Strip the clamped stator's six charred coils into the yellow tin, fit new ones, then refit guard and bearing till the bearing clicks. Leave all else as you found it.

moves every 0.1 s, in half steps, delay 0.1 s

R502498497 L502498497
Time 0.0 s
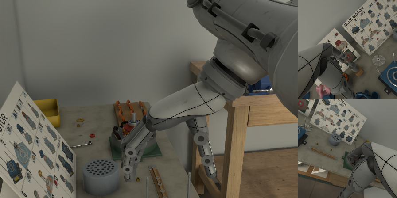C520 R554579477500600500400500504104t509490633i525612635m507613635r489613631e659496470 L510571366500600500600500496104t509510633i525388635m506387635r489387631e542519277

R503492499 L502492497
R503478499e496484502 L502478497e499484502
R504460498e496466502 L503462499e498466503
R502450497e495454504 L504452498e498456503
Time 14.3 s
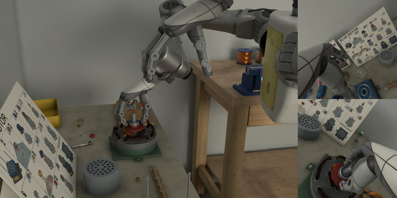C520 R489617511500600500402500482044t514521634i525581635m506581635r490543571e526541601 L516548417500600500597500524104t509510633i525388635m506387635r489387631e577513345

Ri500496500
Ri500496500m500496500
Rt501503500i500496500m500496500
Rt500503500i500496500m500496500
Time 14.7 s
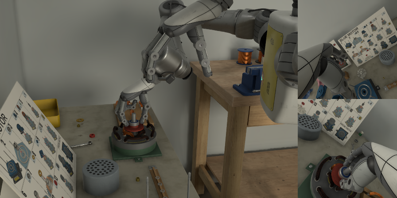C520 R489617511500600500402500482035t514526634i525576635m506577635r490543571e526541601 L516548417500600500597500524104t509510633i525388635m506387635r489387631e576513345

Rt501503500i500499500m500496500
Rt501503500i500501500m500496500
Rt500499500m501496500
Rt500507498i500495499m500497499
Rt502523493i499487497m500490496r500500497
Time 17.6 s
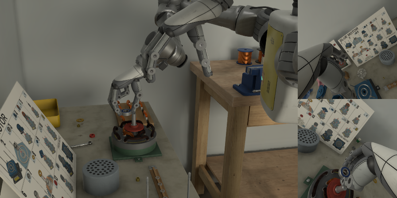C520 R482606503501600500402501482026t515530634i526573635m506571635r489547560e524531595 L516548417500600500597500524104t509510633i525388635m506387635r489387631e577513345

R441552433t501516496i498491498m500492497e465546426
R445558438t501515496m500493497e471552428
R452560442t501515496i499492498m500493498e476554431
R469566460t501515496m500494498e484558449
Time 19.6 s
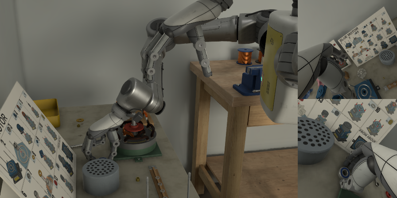C520 R465637485500600500402500482037t515526634i526579635m506578635r489544567e514556571 L515548417500600500597500524104t509510633i525388635m506387635r489387631e576513345

R505456503t499493500r500500503
R507426504t500498500
R509406511t500499500i500503500m500503500r500500501e501432517
R525404528t500497500i500506500m500507500e509426534
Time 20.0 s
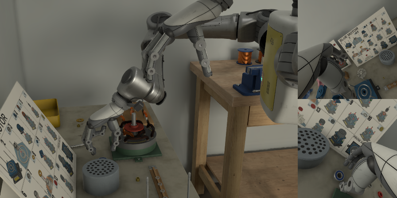C520 R466626485500600500402500482043t513519634i526579635m507578635r489544571e514550573 L516548417500600500597500524104t509510633i525388635m506387635r489387631e576513345

R540412545t499494500i500509500m500510500e517434554
R551422560t499491500i500510500m500510500e525440564
R556428568t498491500i500510500m500510500e531440569
R563450575e537456575
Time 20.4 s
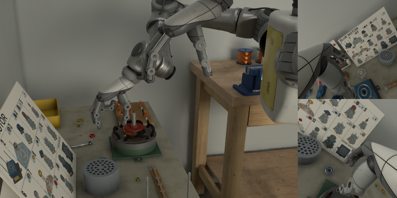C520 R474609495499600500402499482061t512512634i526590636m507590635r489543571e518536583 L516548417500600500597500524104t509510633i525388635m506387635r489387631e576513345

R565472576e540474574
R559506567e533500562
R545532551
R525544528
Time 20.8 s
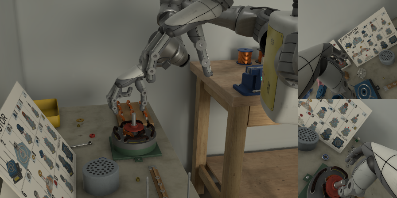C520 R487605509499600500402499482071t512508634i526594635m507595635r489543571e526531598 L516547417500600500597500524104t509510633i525388635m506387635r489387631e577513345

R509542511
R503524502
R502508501
hold
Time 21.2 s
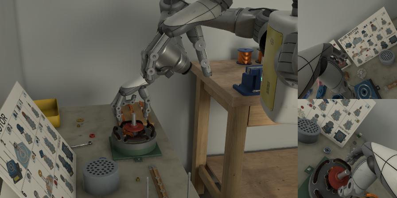C520 R488612511500600500402500482071t512508634i526594635m507595635r489543571e527537601 L515548417500600500597500524104t509510633i525388635m506387635r489387631e577513345

hold
R503510502
R502522501
R502530501
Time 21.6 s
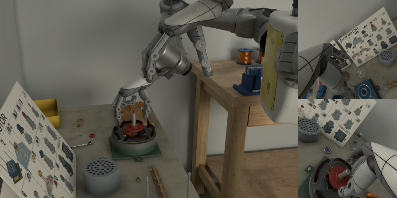C520 R488614511500600500402500482071t512508634i526594635m507595635r489543571e526538601 L516548417500600500597500524104t509510633i525388635m506387635r489387631e576513345

R503530499499500502500
R504526501
R503518502t501503500i500499500m500498500e498512499
R502508501t501506500i500495500m500495500
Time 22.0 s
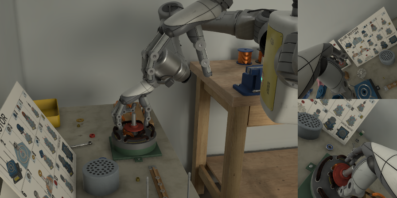C520 R489620511500600500402500482071t512508634i526594635m507595635r489543571e526544601 L516548417500600500597500524104t509510633i525388635m506387635r489387631e576513345

R502502501t501506500
R502500501t500501500i500495500m500495500
Ri500495500m500495500
Ri500495500m500495500
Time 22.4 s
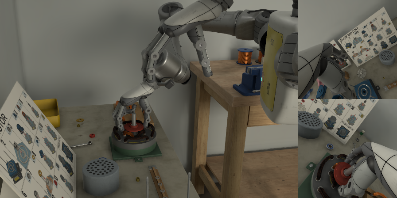C520 R488621511500600500402500482063t512510634i526589635m507589635r489543571e526544601 L516548417500600500597500524104t509510633i525388635m506387635r489387631e576513345

Ri500501500m500499500
Rt500506500i500499500m500499500
Rt501511500i500497500m500498499r500500497
Rt501514500i499494500m500495499
R502496501t501513500r500500497
R502488501t501513499i499493499m500494499r500500497
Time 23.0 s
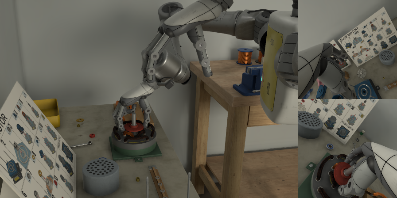C520 R488621511500600500402500482060t512511634i526588636m507587635r489544569e526544601 L516548417500600500597500524104t509510633i525388635m506387635r489387631e576513345

R502476501t501513499r500500497
R502462501t501513499r500500497
R502450501t501513499r500501497
R503444502t501513499r500501497
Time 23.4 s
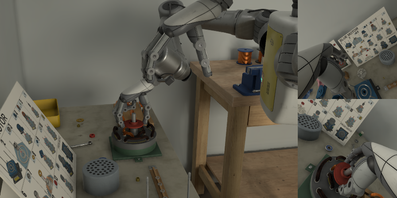C520 R488617511500600500402499482059t512511634i526587635m507587635r489544565e526541601 L515548417500600500597500524104t509510633i525388635m506387635r489387631e576513345

R503446502t500513499r500501497e506452499
R502456501t500513499r500501498
R502468501t500513499
Rt500513499r500501499
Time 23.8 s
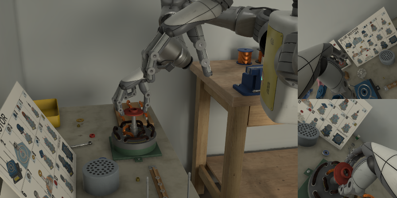C520 R488606511499600500402499482059t512511634i526587635m507587635r489545561e527532601 L516547417500600500597500524104t509510633i525388635m506387635r489387631e576513345

Rt500513499r500501499
R502498501t500513499
Rt500513499
R501496498t500513499
R490494486t500513499
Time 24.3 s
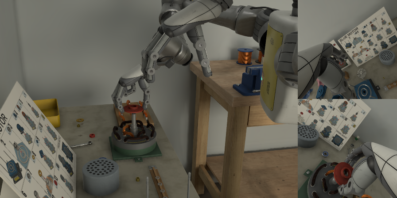C520 R488604511500600500402500482059t512511634i526587635m507587635r489546560e528531601 L516548417500600500597500524104t509510633i525388635m506387635r489387631e576513345

R475492472t500513499
R455500449t500513499
R441510433t500513499e461510424
R439532429t500513499
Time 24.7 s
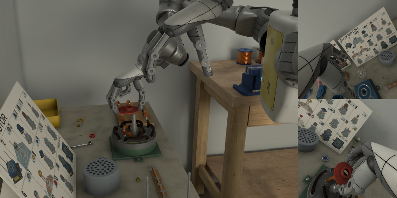C520 R483604505500600500402500482059t512511634i526587635m507587635r489546560e524531595 L516548417500600500597500524104t509510633i525388635m506387635r489387631e577513345

R444552432t500513499
R449566440t500513499
R454570446t500513499
R468572462t500513499e484558449
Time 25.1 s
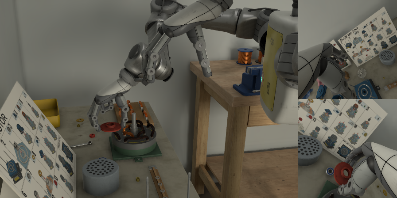C520 R470614490501600500402501482059t512511634i526587635m507587635r489546560e516539579 L515548417500600500597500524104t509510633i525388635m506387635r489387631e576513345

R483572479t500513499e491552466
R494570494t500513499
R500564500t500513499
R502548504t500513499
